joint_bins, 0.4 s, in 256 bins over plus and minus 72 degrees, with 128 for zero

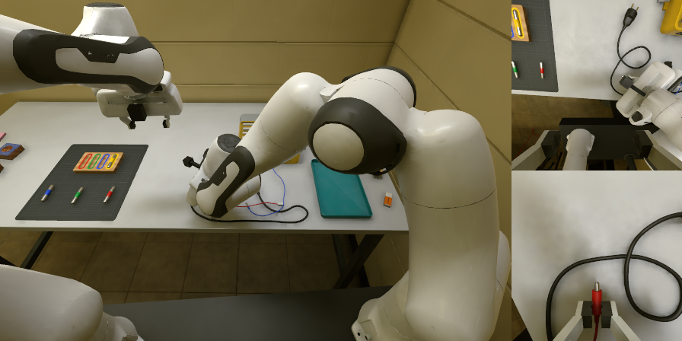R joints 43 33 7 121 9 1 -18, 489 129 56, 24 36 -90, 83 -55 0, 9. L joints 15 -15 -1 132 0 64 14, 512 252 315, 0 0 -100, 0 -100 0, 80. Camera -84 -5 735, 69 -4 -72, -6 -100 0

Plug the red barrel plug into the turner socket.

138 116 110 142 132 126 145 0 128 128 128 128 128 128 128 255
